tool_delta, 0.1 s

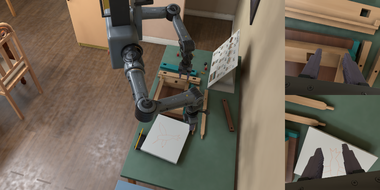R 261 1292 877, 5 100 4, 18 3 -98, 42. L 280 1349 1345, 0 100 0, 96 0 -29, 46. Base. Camera 1464, -2 75 66, 100 2 0

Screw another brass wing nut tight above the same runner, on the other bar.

R500500500 L493521499500500500501 B500500500
